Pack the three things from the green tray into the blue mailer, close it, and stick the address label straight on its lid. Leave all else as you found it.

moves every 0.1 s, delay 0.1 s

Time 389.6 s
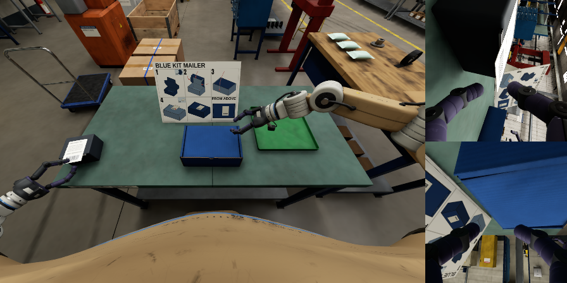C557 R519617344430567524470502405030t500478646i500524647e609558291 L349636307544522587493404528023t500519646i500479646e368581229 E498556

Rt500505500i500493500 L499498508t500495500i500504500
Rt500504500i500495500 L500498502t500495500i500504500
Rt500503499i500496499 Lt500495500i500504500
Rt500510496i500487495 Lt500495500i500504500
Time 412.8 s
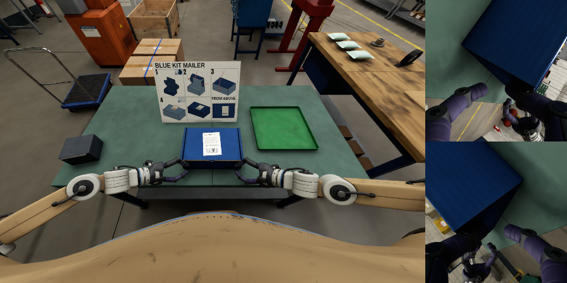C557 R522640304427554541514571431017t500483646i500516646e622576261 L468640305577551539523422558020t500519646i500482647e377590238 E498556

L500498500
hold
R500499499
R506496495t500485500i500512500 L494497495t500513500i500488500
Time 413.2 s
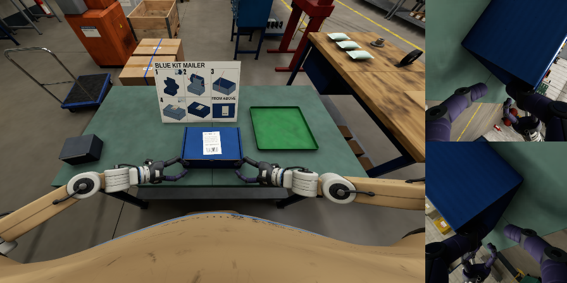C557 R522640305427554541514571431017t500483646i500516646e622576262 L468640305577551538523422558020t500519646i500482647e377590238 E498556

R517492487t500469499i500524500 L482492487t500529499i500476500
R527484483t500465498i500525500 L473484484t500524500i500477500
R532476486t500472497i500517500 L468476486t500512500
R535469492500500500500t500488499 L465469492t500501500
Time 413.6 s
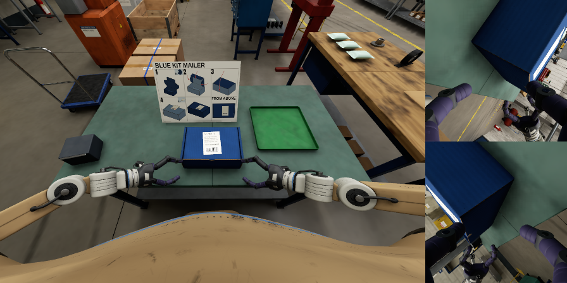C557 R533634299427554541514571431076t500448645i500540647e630567255 L457634300577551539523422557068t500545646i500460647e368581233 E498556

R537465496t500506501 L463465496
R534466497t500511502 L465466498
R530470497t500510502 L470469498
R520479498t500505501 L480478499
